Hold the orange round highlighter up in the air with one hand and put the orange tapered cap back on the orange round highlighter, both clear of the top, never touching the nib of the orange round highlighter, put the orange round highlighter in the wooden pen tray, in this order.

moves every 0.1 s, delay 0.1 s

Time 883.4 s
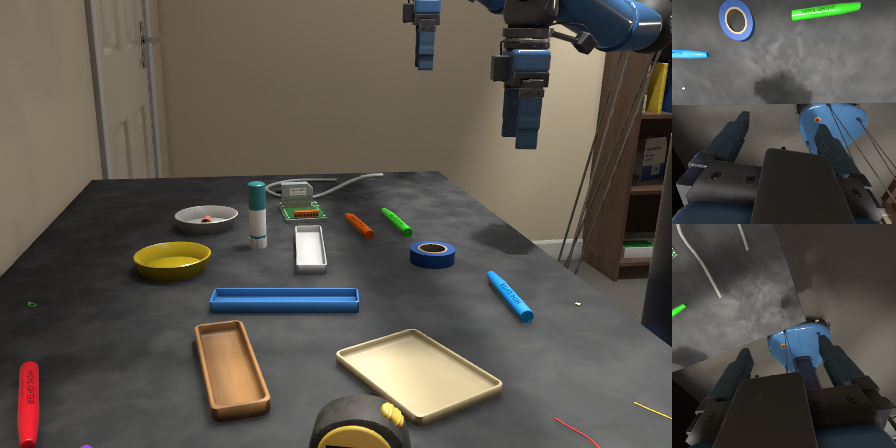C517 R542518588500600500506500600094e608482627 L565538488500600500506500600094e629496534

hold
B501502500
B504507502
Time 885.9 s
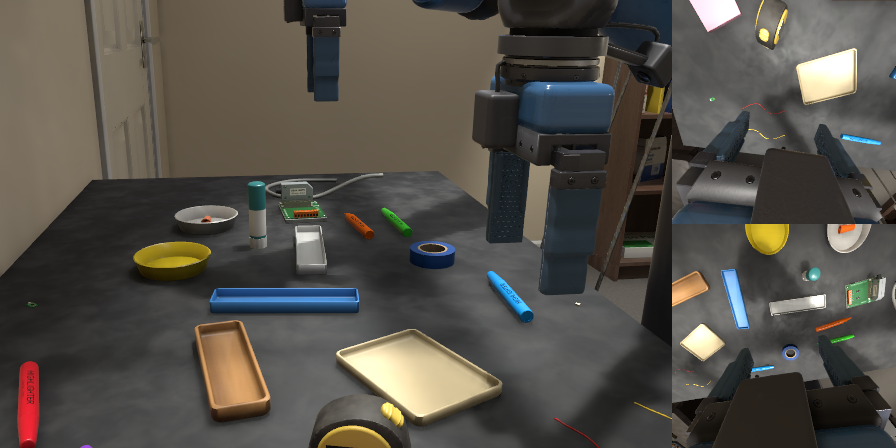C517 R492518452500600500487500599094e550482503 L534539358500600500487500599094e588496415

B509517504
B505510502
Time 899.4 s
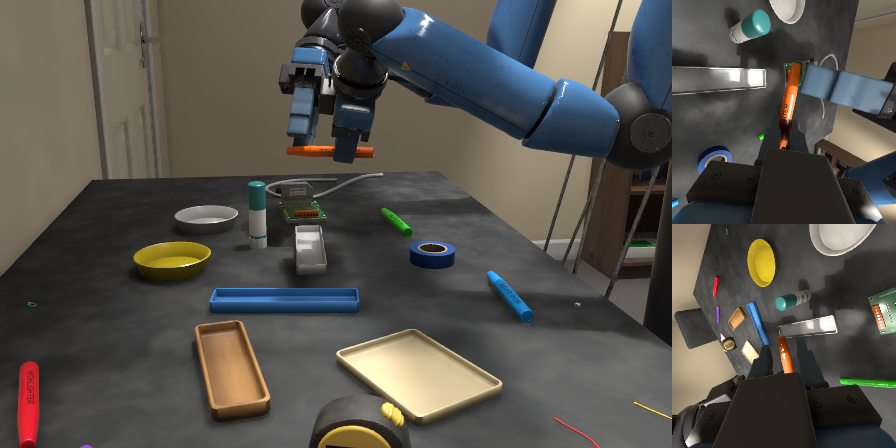C517 R485535484486578439510563577036e565522529 L500541477488577562505438578014e581523428

R499489531 L487507462491481484500
R498495524 L484509454489477482500
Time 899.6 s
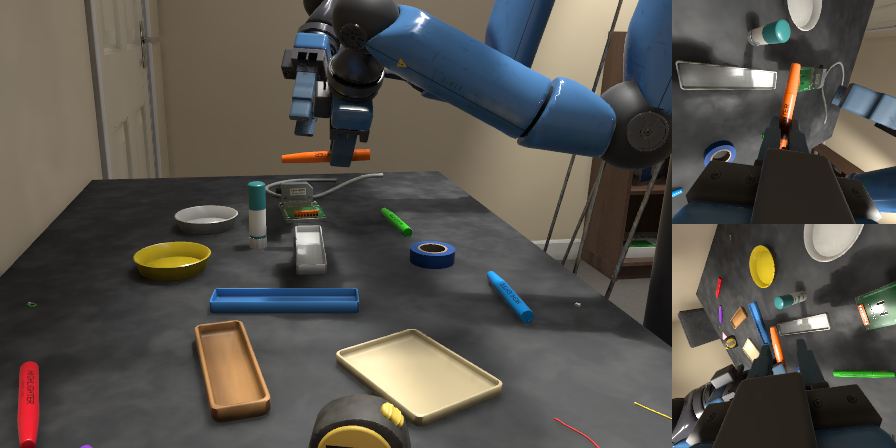C517 R485532491486578439510563577036e564522531 L498542470489582557489442581014e578522427

R498499515 L483509449488474482500
R499500507 L483509448488472483500
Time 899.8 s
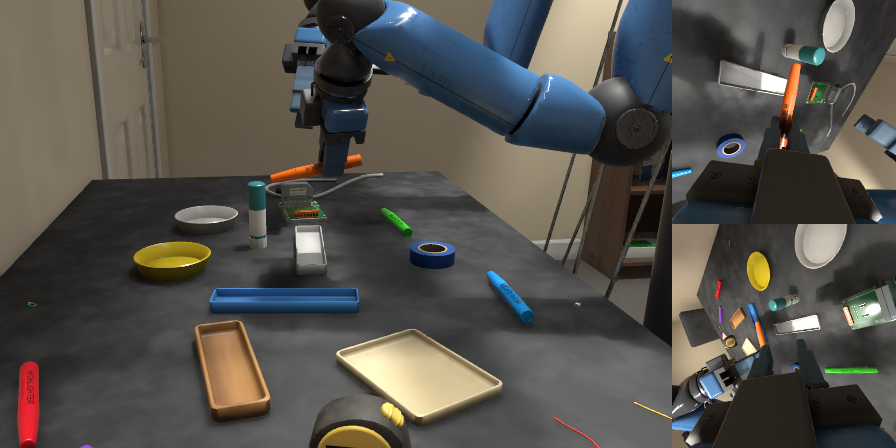C517 R484531496486578439510563577036e564522532 L494544459492587548467452581014e573520426

L483509448487471485500
L483509448487471487500
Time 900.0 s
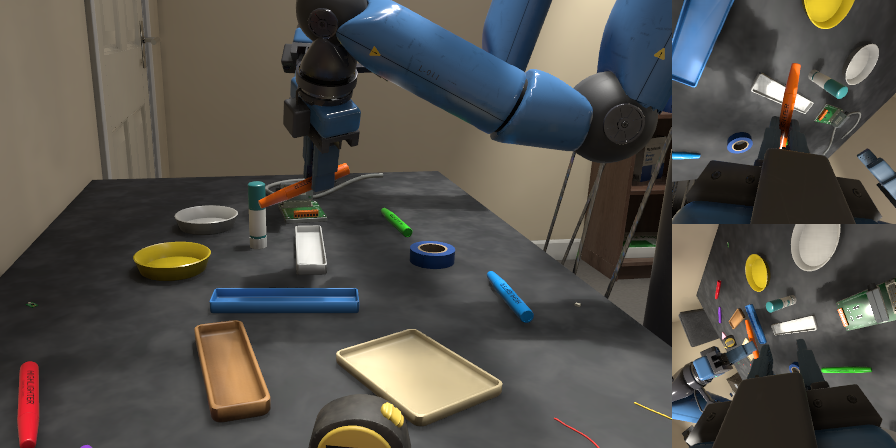C517 R484531497486578439510563577036e564522532 L490546448494592538444465575014e568519424

L483508448487470489500
L482508448486469491500
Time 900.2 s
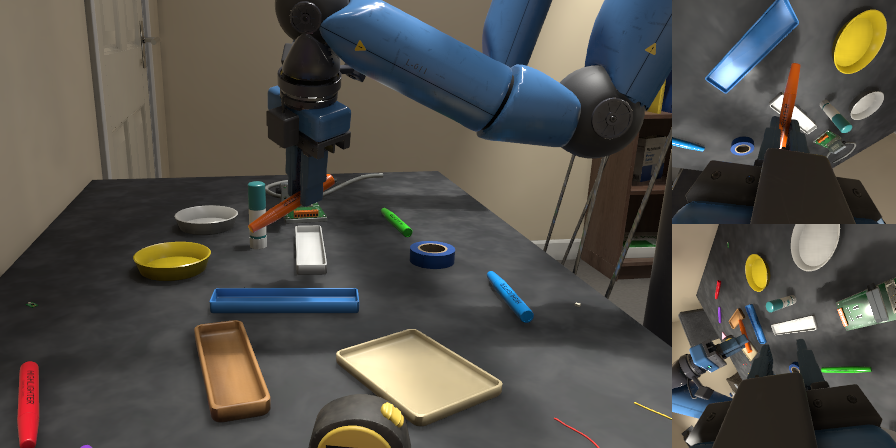C517 R484531497486578439510562577036e564522532 L487548436495596528426478563014e564517423

L483508448486469491500
L483508448485469492500
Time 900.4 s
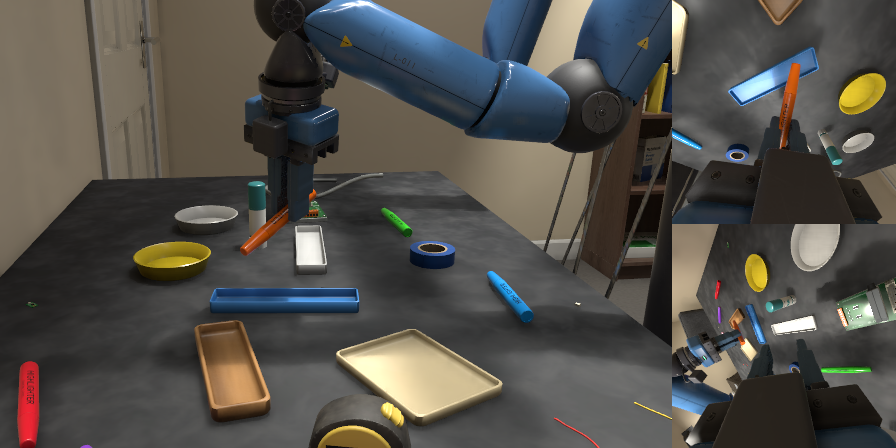C517 R484531497486578439510562577036e564522532 L483550425497598517411489545014e560515421

L483508448485469494500
L483509449485469496500
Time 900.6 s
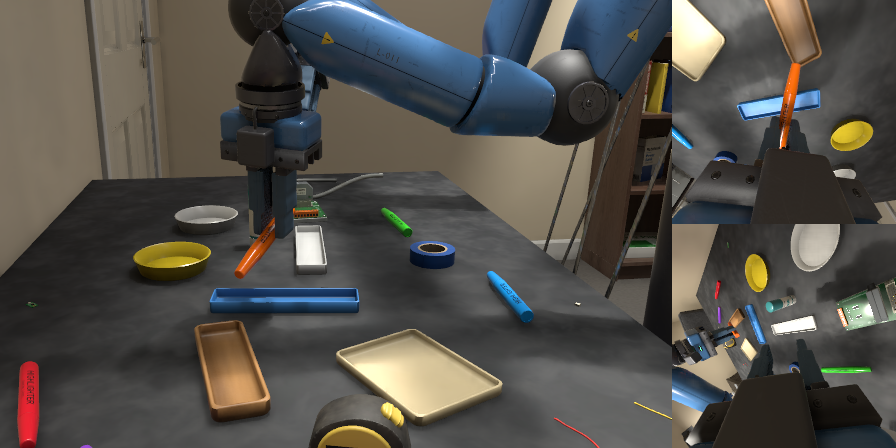C517 R484531497486578439510562577036e564522532 L479552413501600506403499523014e555512418

L484511450484470498500
L486516456485472500500
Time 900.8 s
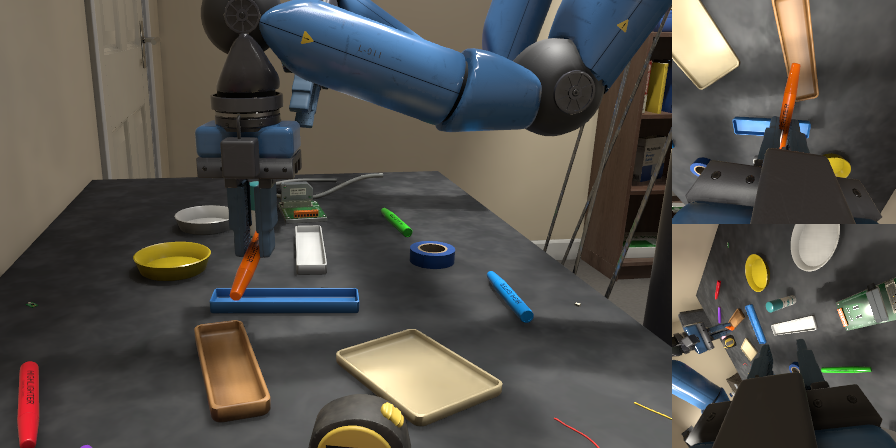C517 R484531497486578439510562577036e564522532 L476555402504600495400504500014e550509416

L489521465487476502500
L493520481492486502500
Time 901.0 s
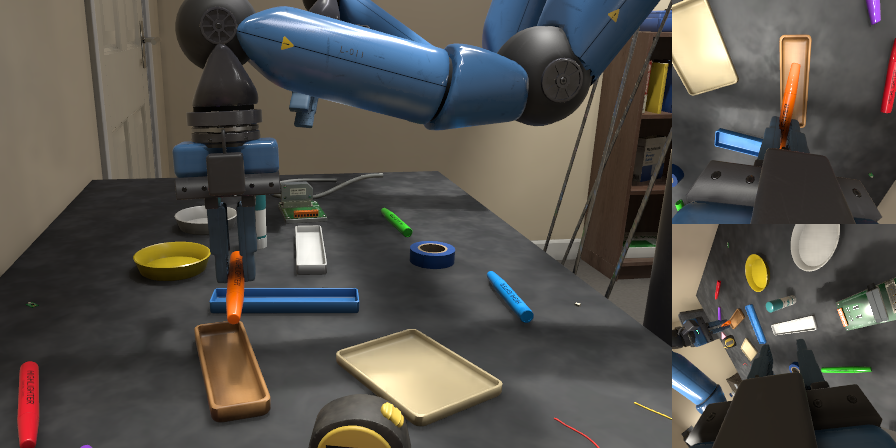C517 R484531497486578439510562577036e564522532 L473559392506599486402503479014e547507415

L497515494497495501500
L500508499
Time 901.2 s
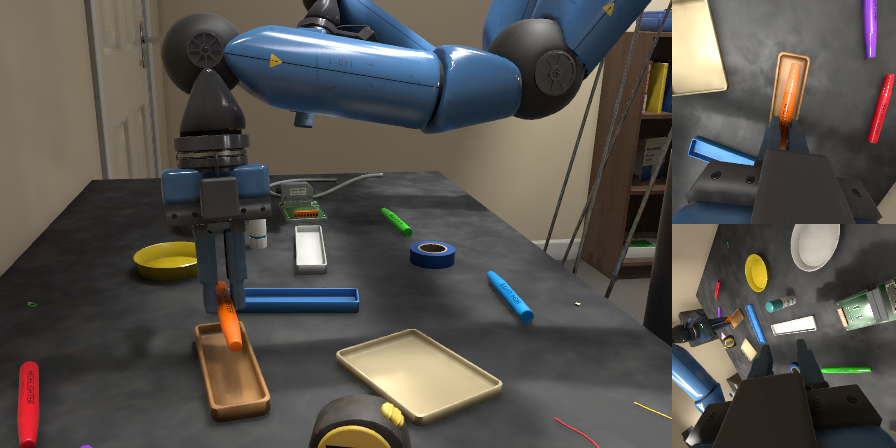C517 R484531497486578439510562578036e564522532 L472563389506598482404501471014e547506415

hold
hold
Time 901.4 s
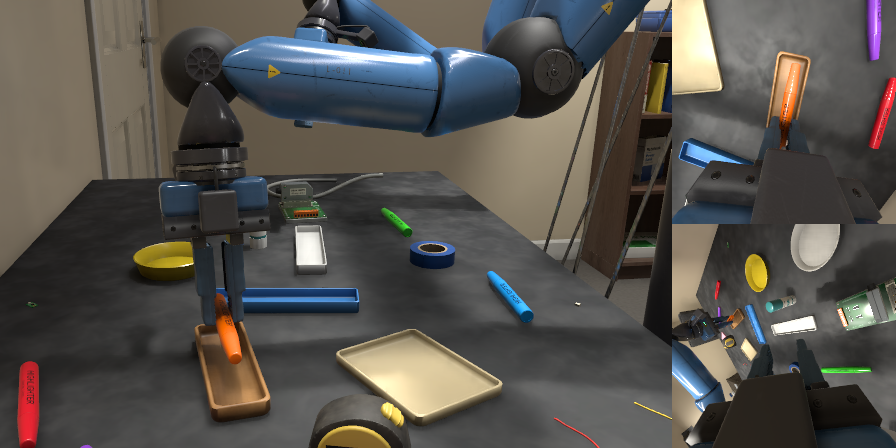C517 R484531497486578439510562577036e564522532 L472564389506598481404500470014e547507415

hold
L501504500
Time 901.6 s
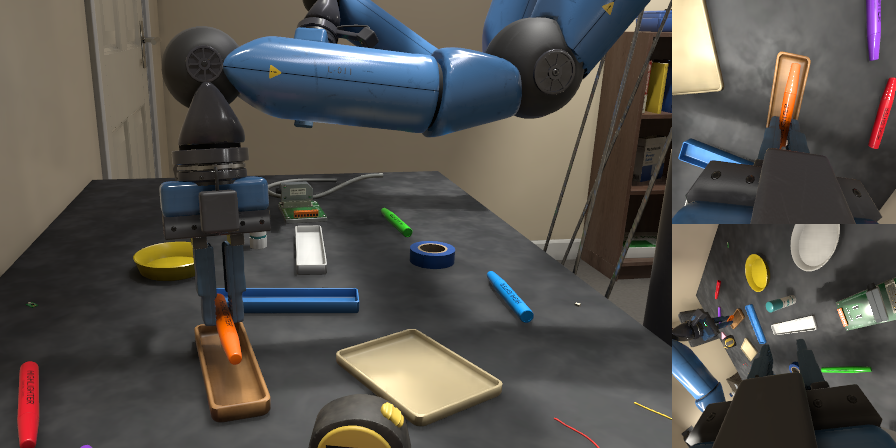C517 R484531497486578439510562577036e564522532 L472564389506598481404500470014e547507415

L501508500
L501513499499500500500
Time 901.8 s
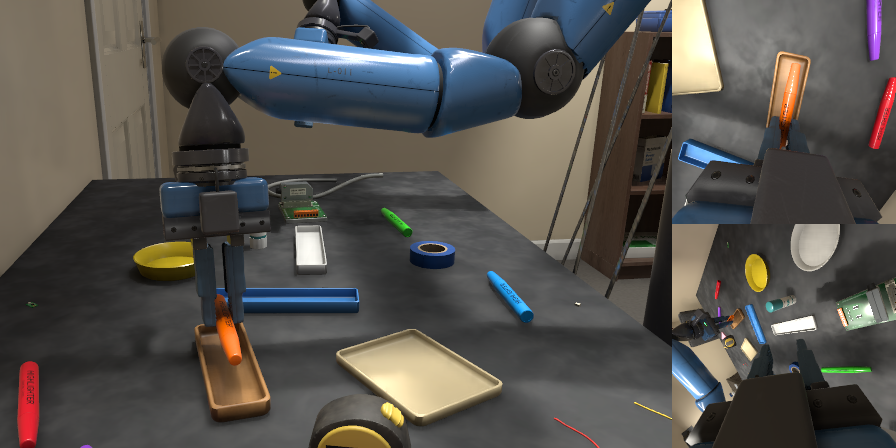C517 R484531497486578439510562577036e564522532 L472565389506598482404501470014e547507415

L501515499
L501513500
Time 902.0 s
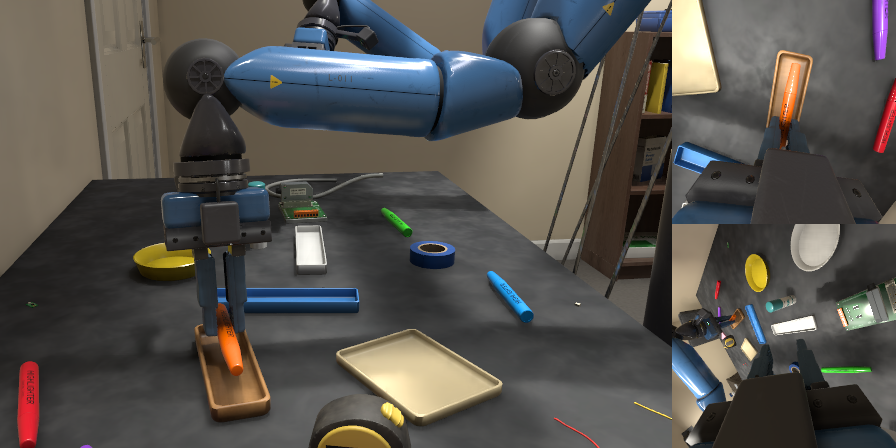C517 R484531497486578439510562577036e564522532 L472569389506598481404500470014e547507415

L500510500
L500506500
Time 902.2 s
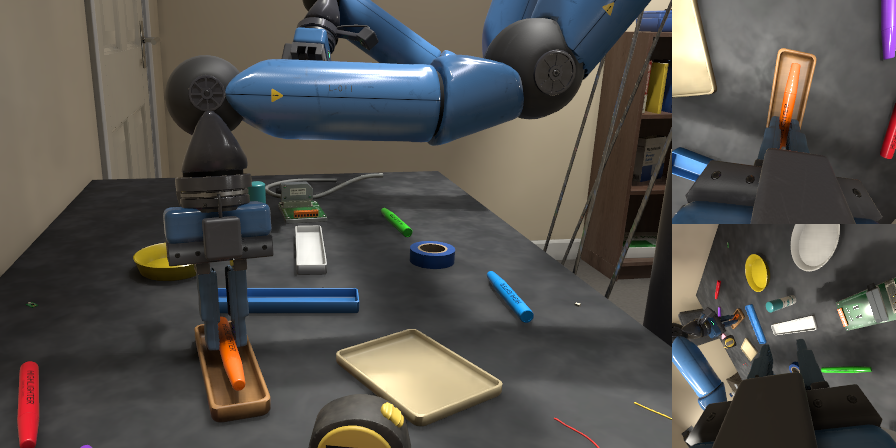C517 R484531497486578439510562577036e564522532 L472571389506598481404500470014e547507415

L500503500
L500502500
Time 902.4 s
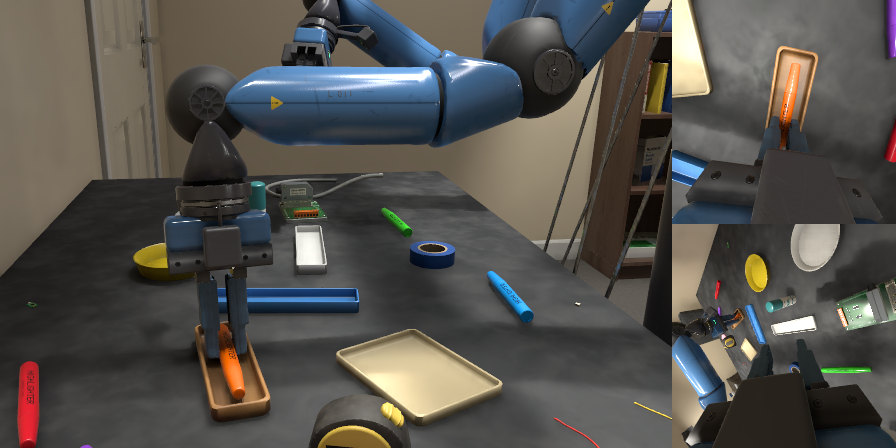C517 R484531497486578439510562577036e564522532 L472573389506598481404500471014e547507415

hold
hold
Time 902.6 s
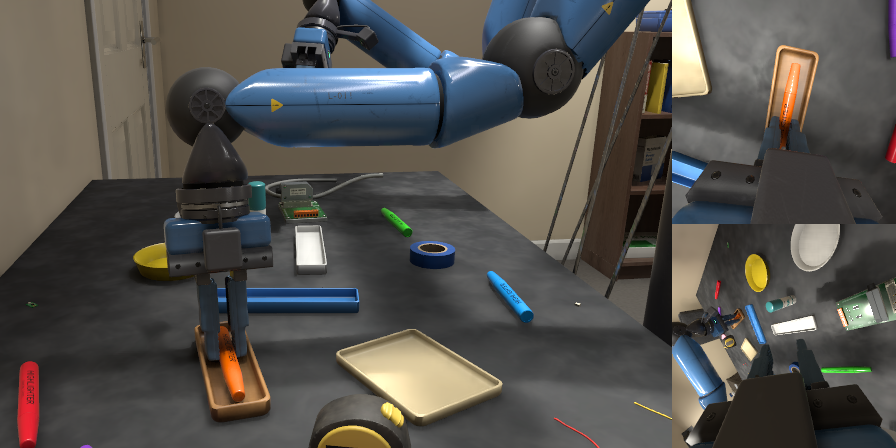C517 R484531497486578439510562577036e564522532 L472573389506598481404500471014e547507415

L500500500500500500510
L500500500500500500504
L500498500
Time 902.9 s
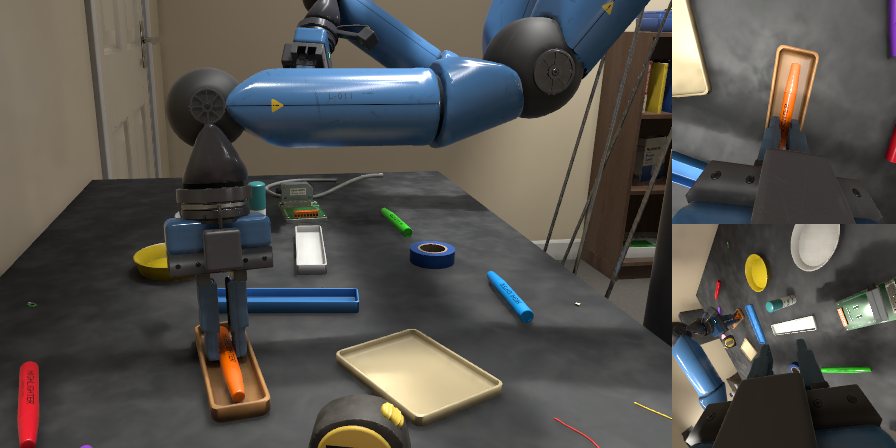C517 R484531497486578439510562577036e564522532 L472573389506598481404500471014e547507415

L500496500
L500491500500500500497
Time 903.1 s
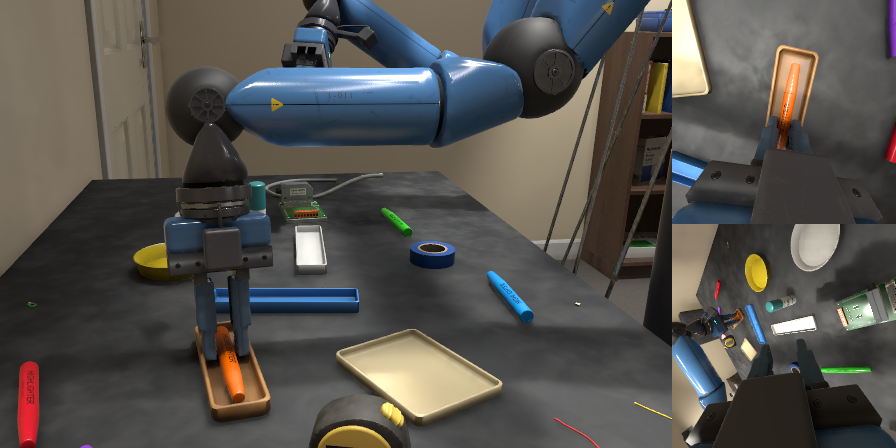C517 R484531497486578439510562577036e564522532 L472572389506598481404500470018e547507415

L501485500
L501478500
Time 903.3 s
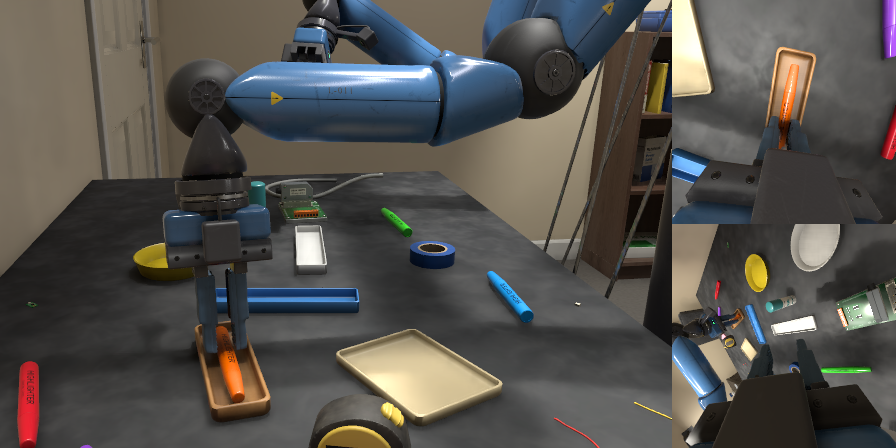C517 R484531497486578439510562577036e564522532 L472569389506598481404500471017e547507415

L500470500
L500464500
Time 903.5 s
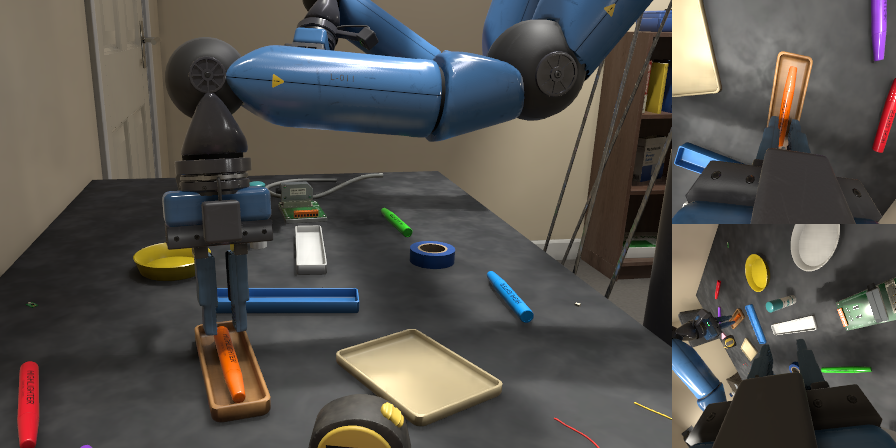C517 R484531497486578439510562577036e564522532 L472563389506598481404500471017e547507415

L500462500
L500468500
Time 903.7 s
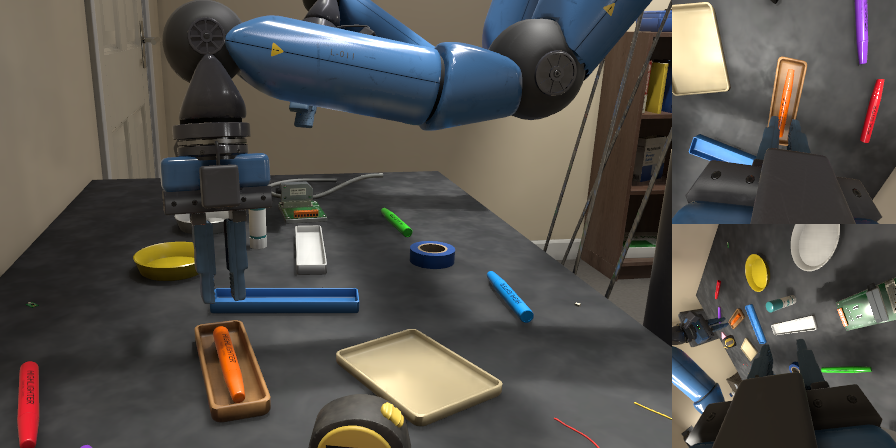C517 R484531497486578439510562577036e564522532 L472554389506598481404500471017e547507415

L500479500
L500489500
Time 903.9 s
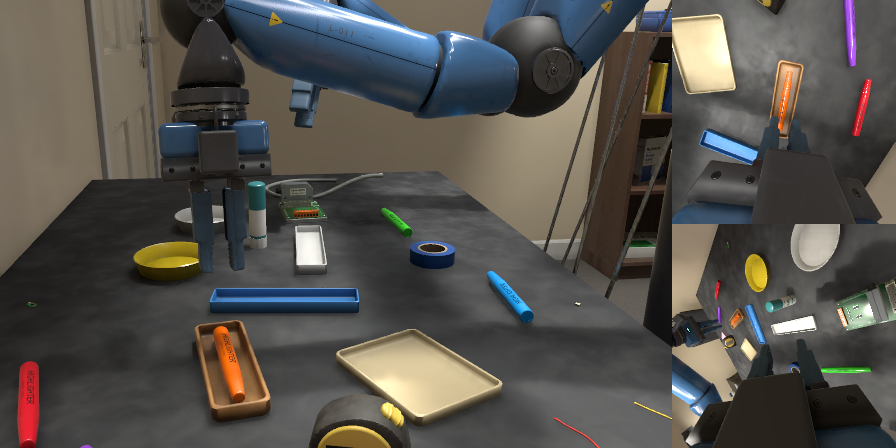C517 R484531497486578439510562577036e564522532 L472549389506598481404500471017e546506414

L500495499
hold
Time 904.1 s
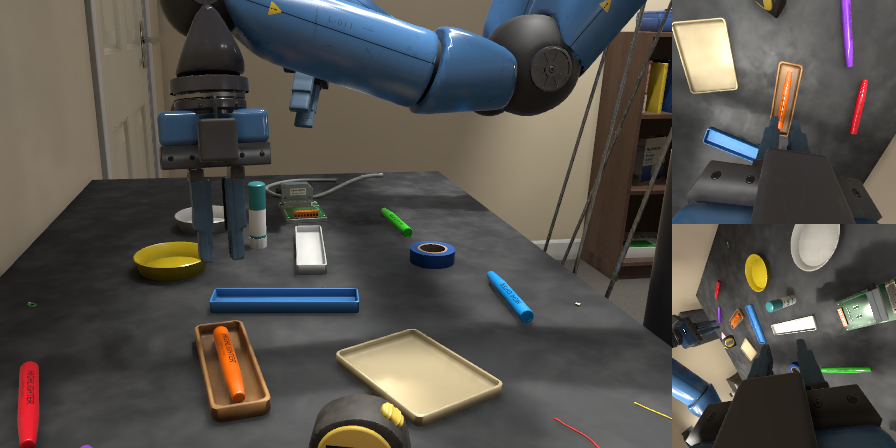C517 R484531497486578439510562577036e564522532 L472548389506598481404500471017e546506414

hold
hold
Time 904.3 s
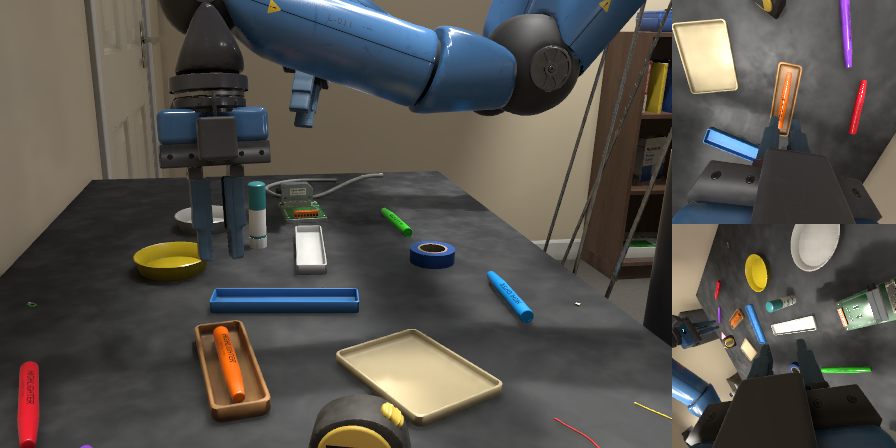C517 R484531497486578439510562577036e564522532 L472548389506598481404500471017e546506414

hold
hold
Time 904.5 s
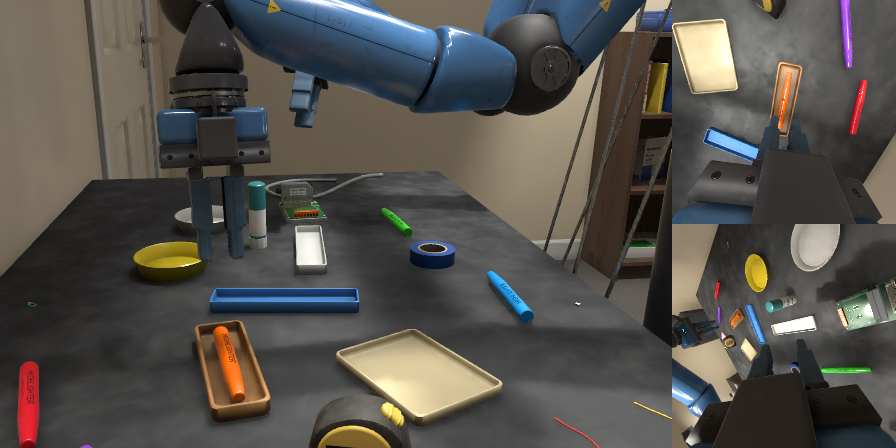C517 R484531497486578439510562577036e564522532 L472548389506598481404500470017e546506414

hold
hold
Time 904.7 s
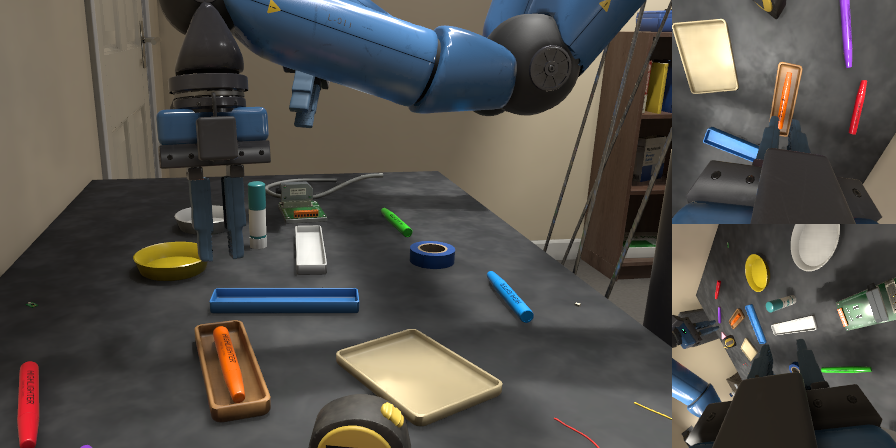C517 R484531497486578439510562577036e564522532 L472548389506598481404500470017e546506414

hold
hold
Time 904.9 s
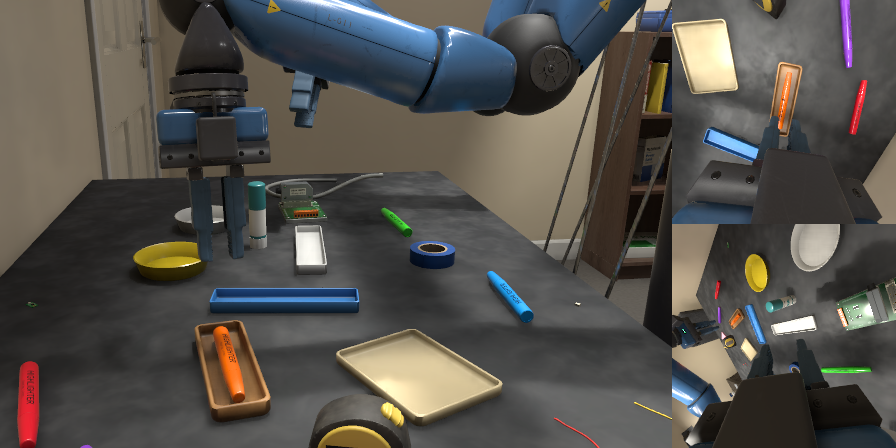C517 R484531497486578439510562577036e564522532 L472548389506598481404500470017e546506414

done
